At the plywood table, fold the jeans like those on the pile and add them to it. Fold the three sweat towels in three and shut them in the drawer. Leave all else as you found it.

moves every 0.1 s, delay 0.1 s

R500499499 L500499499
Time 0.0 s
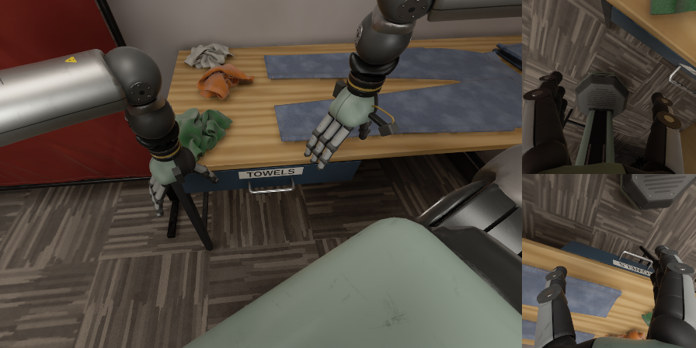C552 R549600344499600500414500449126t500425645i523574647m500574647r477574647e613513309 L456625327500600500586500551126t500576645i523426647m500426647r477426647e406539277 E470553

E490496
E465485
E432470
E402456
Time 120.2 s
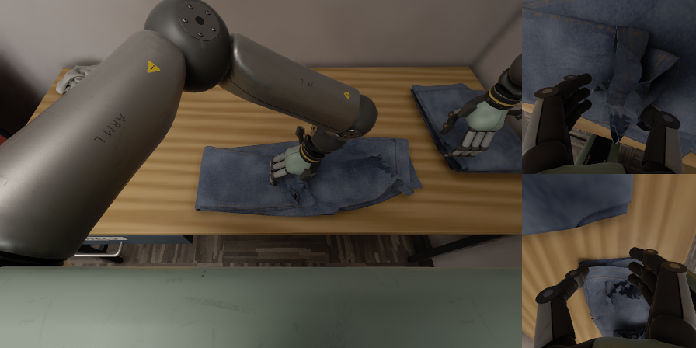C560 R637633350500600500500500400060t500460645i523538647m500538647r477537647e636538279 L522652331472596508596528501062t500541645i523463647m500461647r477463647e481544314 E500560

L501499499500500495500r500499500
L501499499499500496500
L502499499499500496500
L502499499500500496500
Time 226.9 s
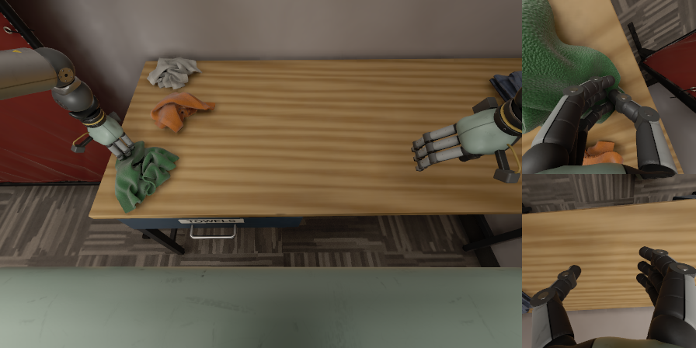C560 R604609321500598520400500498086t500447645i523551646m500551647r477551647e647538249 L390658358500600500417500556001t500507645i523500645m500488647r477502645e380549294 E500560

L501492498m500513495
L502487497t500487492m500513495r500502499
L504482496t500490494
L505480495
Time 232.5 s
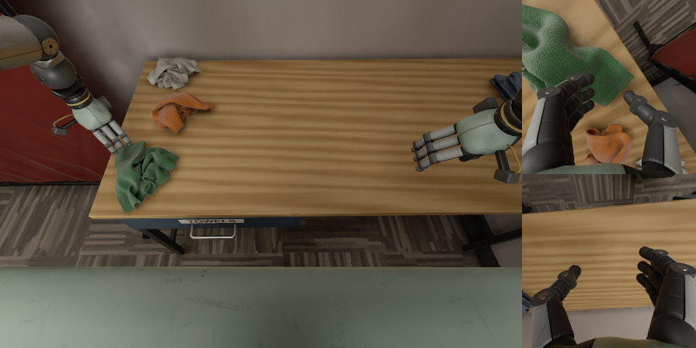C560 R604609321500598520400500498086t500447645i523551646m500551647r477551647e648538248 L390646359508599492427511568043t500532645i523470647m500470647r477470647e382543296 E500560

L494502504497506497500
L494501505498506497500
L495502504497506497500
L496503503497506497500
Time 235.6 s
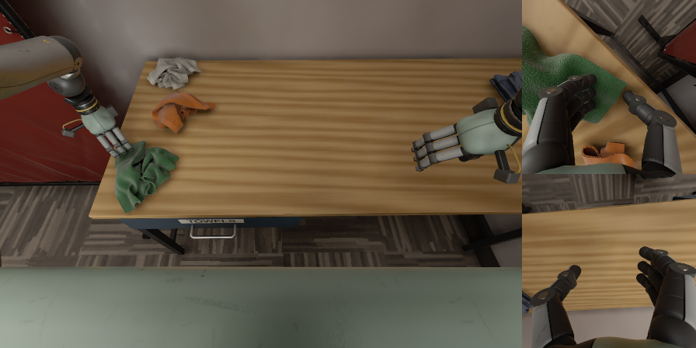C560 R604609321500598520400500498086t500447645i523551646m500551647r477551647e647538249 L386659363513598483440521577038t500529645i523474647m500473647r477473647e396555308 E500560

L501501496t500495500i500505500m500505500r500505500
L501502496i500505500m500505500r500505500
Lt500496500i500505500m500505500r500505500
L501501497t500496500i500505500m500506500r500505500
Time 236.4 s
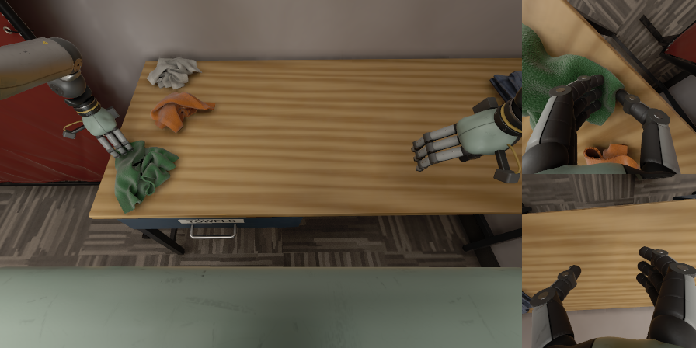C560 R604609321500598520400500498086t500447645i523551646m500551647r477551647e647538249 L387659361514598483440522577020t500520645i523485647m500482647r477482647e395555308 E500560

L500502498t500496500i500505500m500507499r500506499
L500502498t500495500i500505500m500507499r500506499
L500502498t500495500i500505500r500506500
Lt500495500i500505500m500506500r500505500
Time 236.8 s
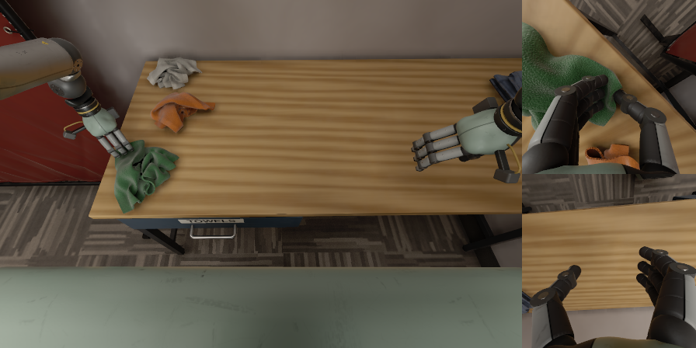C560 R604609321500598520400500498086t500447645i523551646m500551647r477551647e647538249 L388659361514597483440522577011t500516645i523490647m500487647r477487647e395555308 E500560

Lt500495500i500506500m500501500r500506500
Lt500495500i500506500r500506500
Lt500494499i500506499r500507499
Lt500494499r500502498
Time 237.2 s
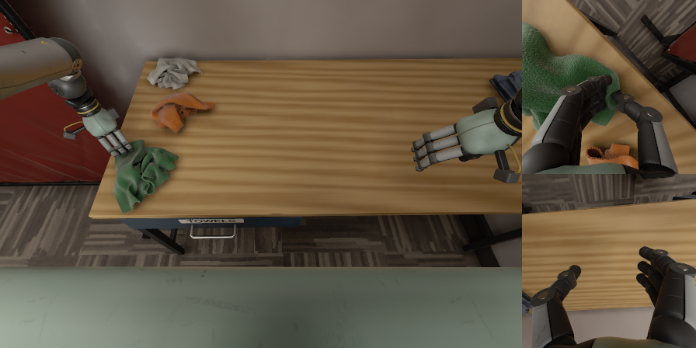C560 R604609321500598520400500498086t500447645i523551646m500551647r477551647e647538249 L388659361514597483440522577006t500512646i523496647m500488647r477489648e394555308 E500560

L499502499t500493499r500502498
Lt500497499i500501499m500502499r500504499
Lt500490495i500505498m500507498r500508498
Lt500483491i500509496m500512496r500513496
Lt500479488i500512495m500514495r500514495
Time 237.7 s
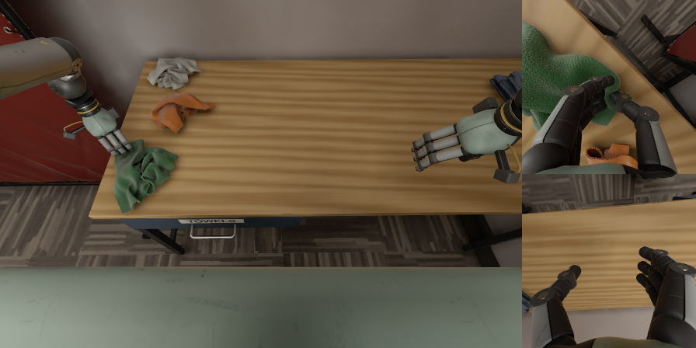C560 R604609321500598520400500498086t500447645i523551646m500551647r477551647e647538249 L388659361514597483440522577005t500509646i523499647m500487647r477491647e394554307 E500560

Li500510495r500511495
hold
hold
L499497498r500505498
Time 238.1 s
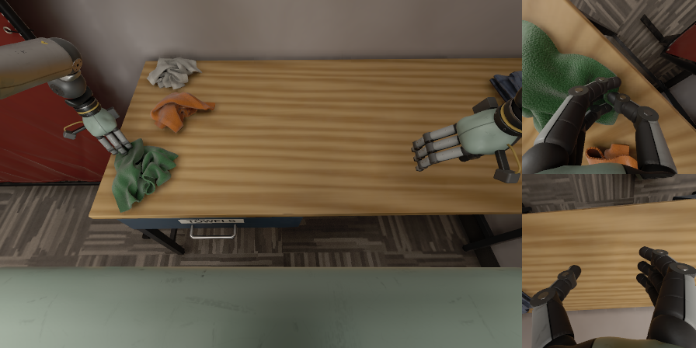C560 R604609321500598520400500498086t500447645i523551646m500551647r477551647e647538249 L388659361514598483440522577002t500506644i523508642m500487647r477500644e394555307 E500560

L500493498
L501488498
L503484497i500501500
L505483496m500516494
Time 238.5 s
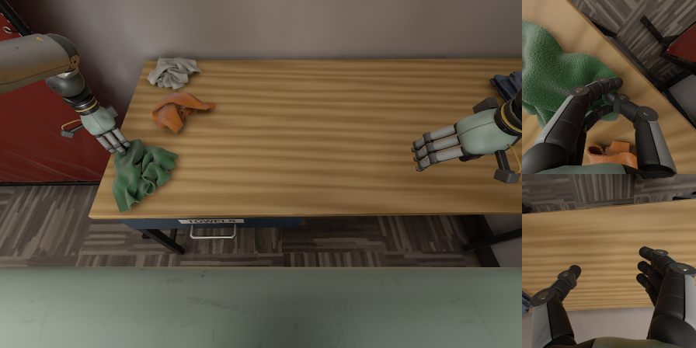C560 R604609321500598520400500498086t500447645i523551646m500551647r477551647e648538248 L388656360514598483440522577001t500505644i523509642m500486647r477503643e393552306 E500560

L506483495
L506485495
L505488495
L504491496
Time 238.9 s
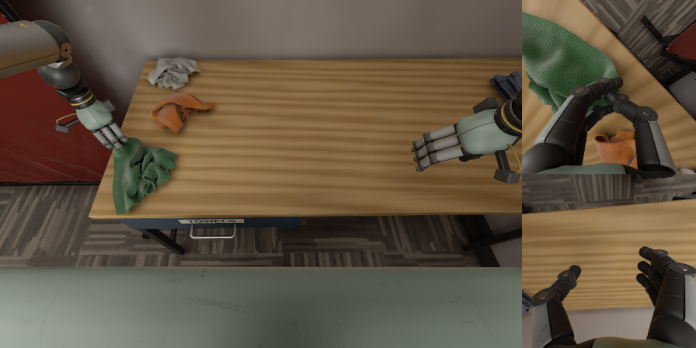C560 R604609321500598520400500498086t500447645i523551646m500551647r477551647e647538248 L390649359513598483440522577001t500505643i523510642m500486647r477504642e390547304 E500560

L504494497
hold
hold
hold
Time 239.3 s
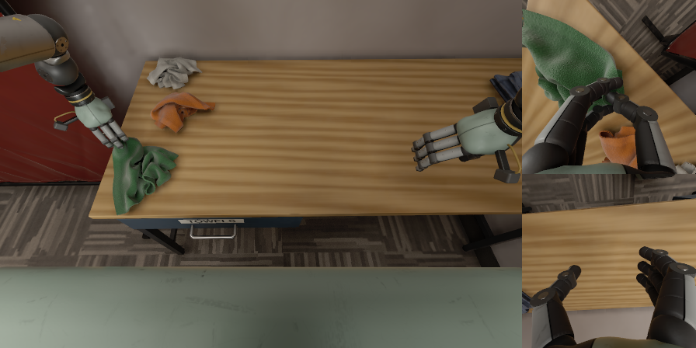C560 R604609321500598520400500498086t500447645i523551646m500551647r477551647e647538248 L392647358514598483440522577001t500505643i523510642m500486647r477504642e388546302 E500560

hold
L501495498501497501500
L502490498501493500500
L503485497502489500500
L504482496502486500500
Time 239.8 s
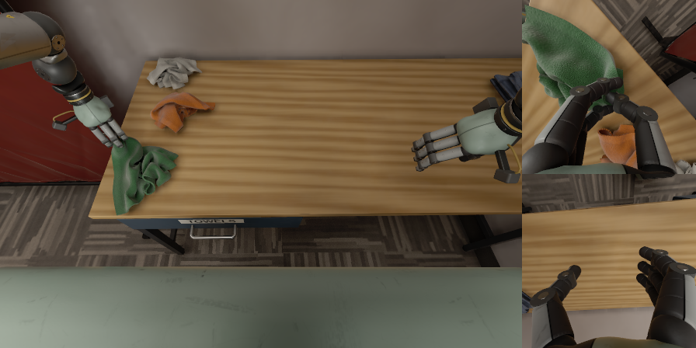C560 R604609321500598520400500498086t500447645i523551646m500551647r477551647e647538248 L392645358514598484436521574001t500504643i523510642m500486647r477504642e387545301 E500560

L505481496502485499500
L505481497502485499500
L505481497501485499500
L505481496501485499500
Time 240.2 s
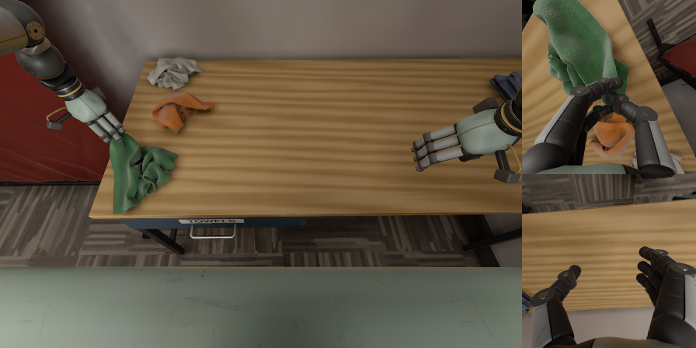C560 R604609321500598520400500498086t500447645i523551646m500551647r477551647e648538248 L394637357517598491422519559001t500504643i523510642m500485648r477504642e380542294 E500560

L505481496502485499500
L505480496502485499500e490493486
L505481496501485500500e493490489
L506481497501485500500e494489489
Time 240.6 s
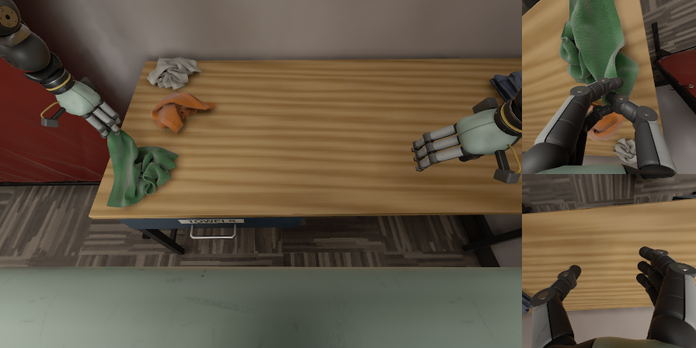C560 R604609321500598520400500498086t500447645i523551646m500551647r477551647e648538248 L397629356520598497410519540001t500504643i523510642m500485648r477504642e375540287 E500560

L507482497502485499500e493494488
L508482497502485499500e493497488
L508482496502486500500
L509482496501486499500
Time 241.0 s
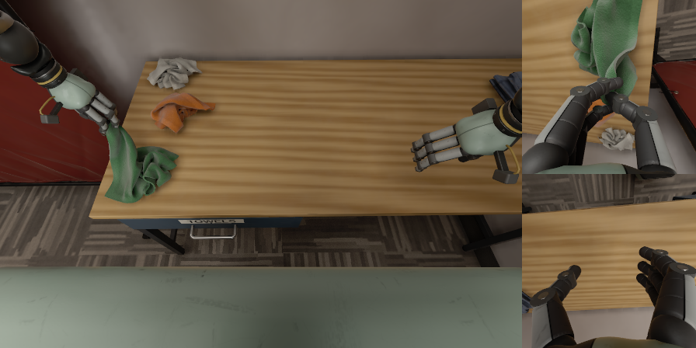C560 R604609321500598520400500498086t500447645i523551646m500551647r477551647e647538248 L400621355520598505404519518001t500503643i523510642m500485648r477504642e371537281 E500560

L509482496501485498500
L510482496500486497500e497494493
L510482496499486496500e499491495
L511482497498486494500e500493497
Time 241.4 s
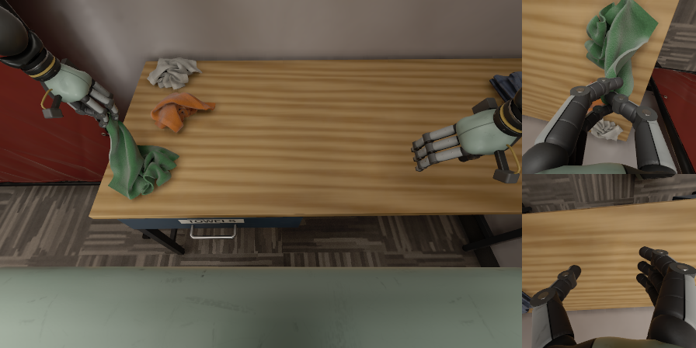C560 R604609321500598520400500498086t500447645i523551646m500551647r477551647e648538249 L404614354521597510402521497001t500503643i523510642m500485648r477504642e369536276 E500560

L512483497497487493500
L513483497497488493500
L513484496497487493500t500486492
L514483496497487493500
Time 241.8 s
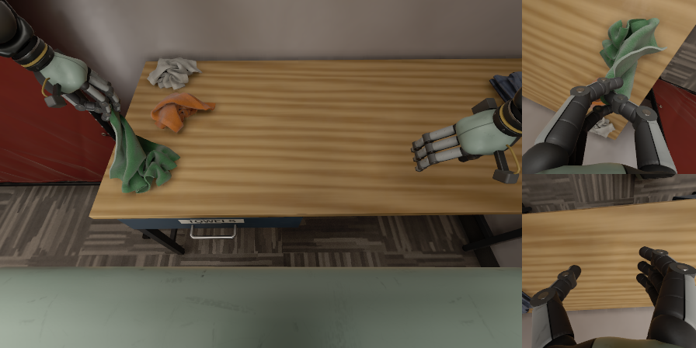C560 R604609321500598520400500498086t500447645i523551646m500551647r477551647e648538249 L409606353528595512407530476000t500502642i523510642m500484648r477504642e368534275 E500560

L514483496498487493500
L515484496498487493500
L515484496497487493500
L515484496497487493500
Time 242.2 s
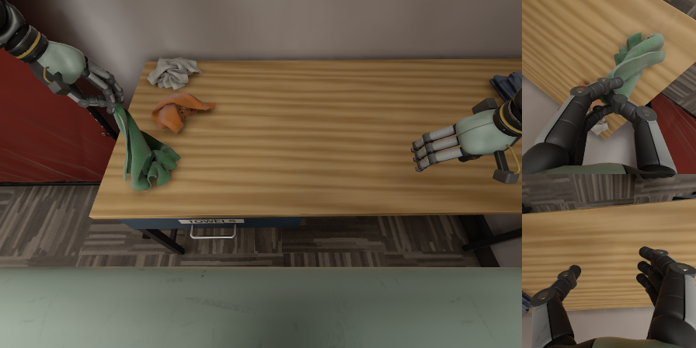C560 R604609321500598520400500498086t500447645i523551646m500551647r477551647e648538249 L416599352535593514418538457000t500502642i523510642m500484648r477504642e367534272 E500560

L516484497498487493500
L517485496498487493500
L517486496497486493500
L516486496497487493500
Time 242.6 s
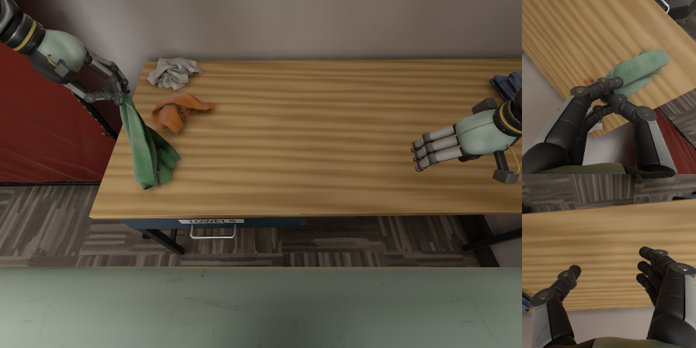C560 R604609321500598520400500498086t500447645i523551646m500551647r477551647e648538249 L423593351541589519433543440000t500501642i523510642m500484648r477504642e366535270 E500560

L517487497498487493500
L518487497498487493500
L520486496496488492500e500496498
L523485496495489491500
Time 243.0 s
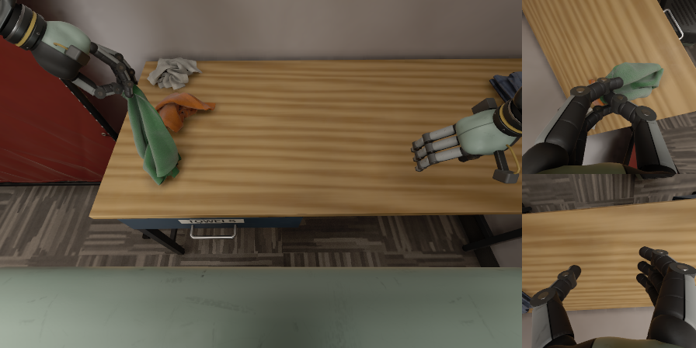C560 R604609321500598520400500498086t500447645i523551646m500551647r477551647e648538249 L431587350546586524451547426000t500501642i523510642m500484648r477504642e365536268 E500560

L526484497495489490500
L526486497495490491500
L526487497495490491500
L527487497494490490500
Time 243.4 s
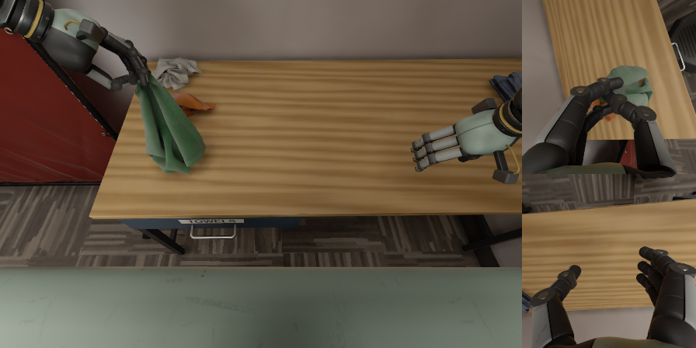C560 R604609321500598520400500498086t500447645i523551646m500551647r477551647e647538249 L442580350553581526471546416000t500501642i523510642m500483649r477504642e365535268 E500560

L528487497494489490500
L527488497495489490500
L528489497495489490500
L527489496495490491500
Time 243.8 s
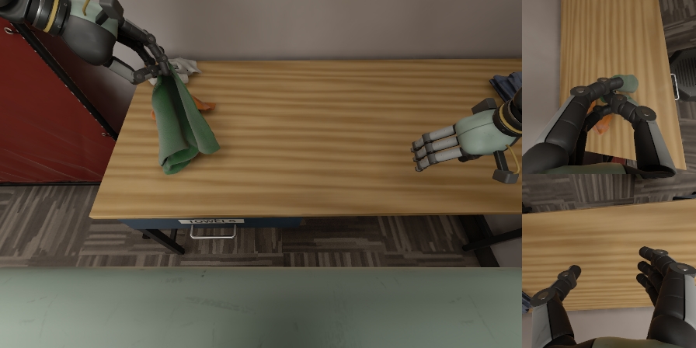C560 R604609321500598520400500498086t500447645i523551646m500551647r477551647e647538249 L454575349560575528492541409000t500501642i523510642m500483649r477504642e366535270 E500560

L524490497495491492500
L520491498496493492500
L515493498497495494500
L510495497498496496500
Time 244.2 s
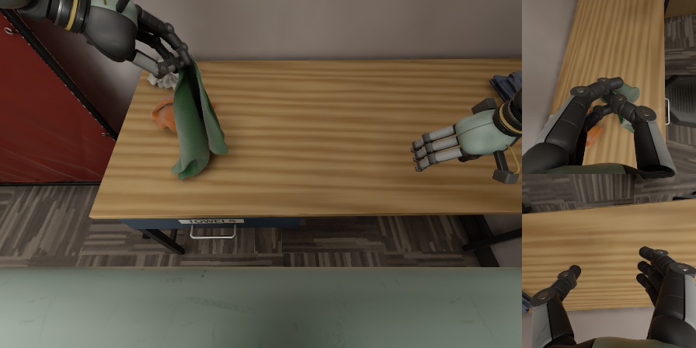C560 R604609321500598520400500498086t500447645i523551646m500551647r477551647e647538249 L465571348565570531509534406000t500500642i523510642m500483649r477504642e367535273 E500560

L506497498
L501499499500499499500
hold
hold
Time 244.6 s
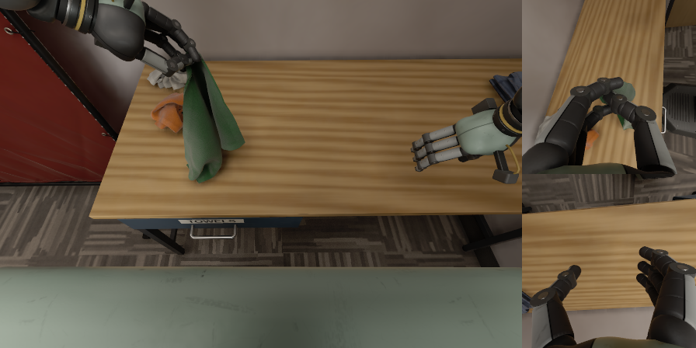C560 R604609321500598520400500498086t500447645i523551646m500551647r477551647e647538249 L469570348566568532514531406000t500500642i523510642m500483649r477504642e367535273 E500560

L500499498
hold
E500499
E500488
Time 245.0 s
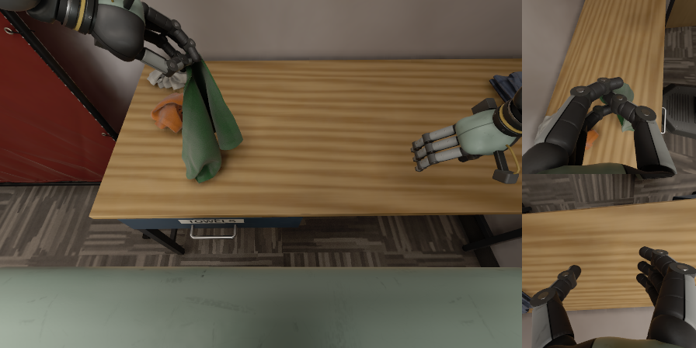C560 R604609321500598520400500498086t500447645i523551646m500551647r477551647e647538249 L469570348566568533514531406000t500500642i523510642m500483649r477504642e367535273 E500560

L499499499 E500468
E500453
E500456
hold
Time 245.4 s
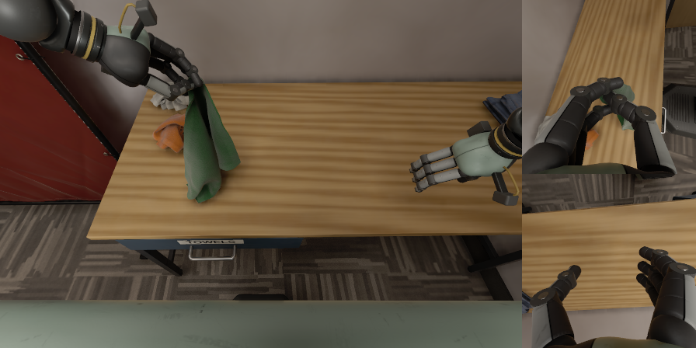C554 R604611320500598520400500498086t500447645i523551646m500551647r477551647e647540247 L468572347566568533514531406000t500500642i523510642m500483649r477504642e367537272 E500554

hold
hold
hold
hold
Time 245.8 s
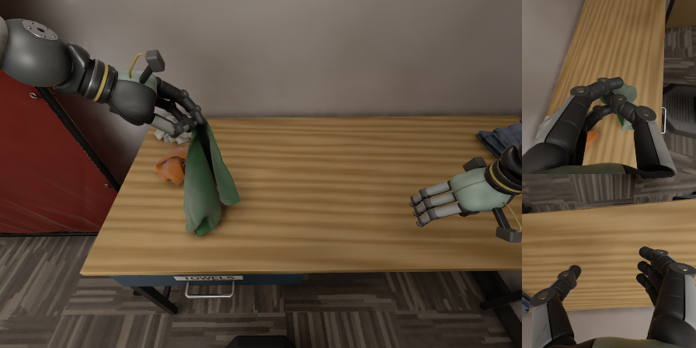C548 R604613319500598520400500498086t500447645i523551646m500551647r477551647e647542246 L468574346566568533514531406000t500500642i523510642m500483649r477504642e367539271 E500549

hold
hold
hold
hold
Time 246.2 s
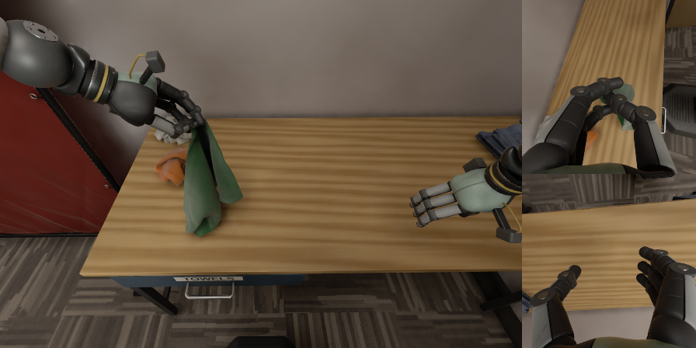C548 R604613319500598520400500498086t500447645i523551646m500551647r477551647e647542246 L468574346566568533514531406000t500500642i523510642m500483649r477504642e367539271 E500549

hold
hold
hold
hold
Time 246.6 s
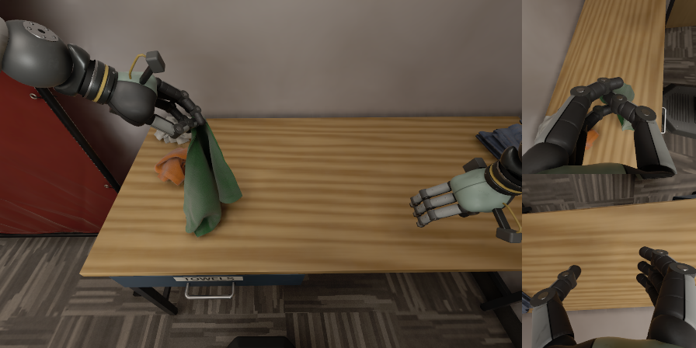C548 R604613319500598520400500498086t500447645i523551646m500551647r477551647e647542246 L468574346566568533514531406000t500500642i523510642m500483649r477504642e367539271 E500549

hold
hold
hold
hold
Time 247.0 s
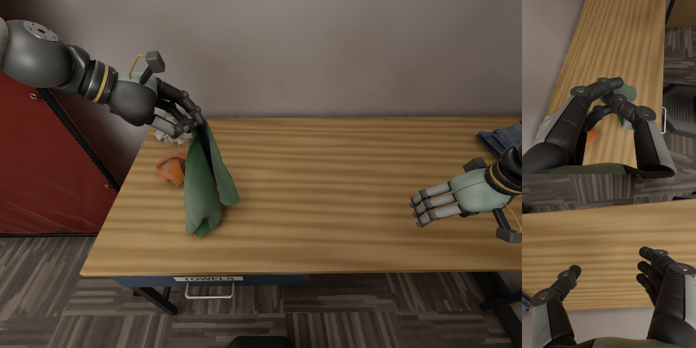C548 R604613319500598520400500498086t500447645i523551646m500551647r477551647e647542246 L468574346566568533514531406000t500500642i523510642m500483649r477504642e367539271 E500549

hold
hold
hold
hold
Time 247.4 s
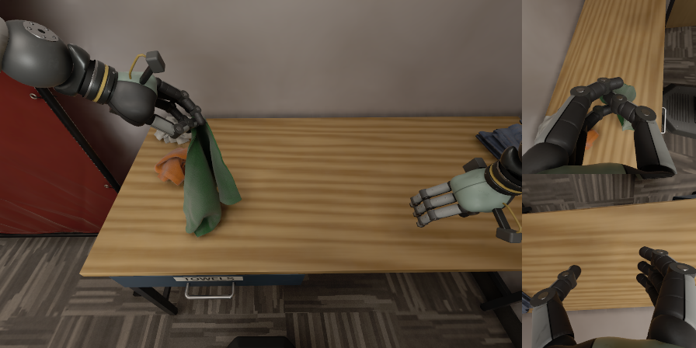C548 R604613319500598520400500498086t500447645i523551646m500551647r477551647e647542246 L468574346566568533514531406000t500500642i523510642m500483649r477504642e367539271 E500549

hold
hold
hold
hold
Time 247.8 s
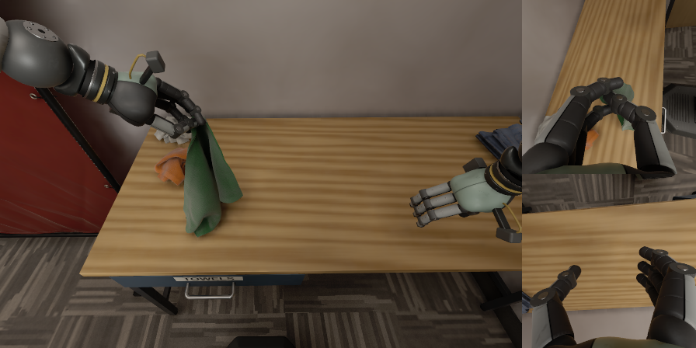C548 R604613319500598520400500498086t500447645i523551646m500551647r477551647e647542246 L468574346566568533514531406000t500500642i523510642m500483649r477504642e367539271 E500549

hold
R495499500500503502500i500499500m500499500
R490500502499505505500t500504500i500495500m500496500r500496500
R485501504498508507500t500507500i500492500m500492500r500493500e498496509
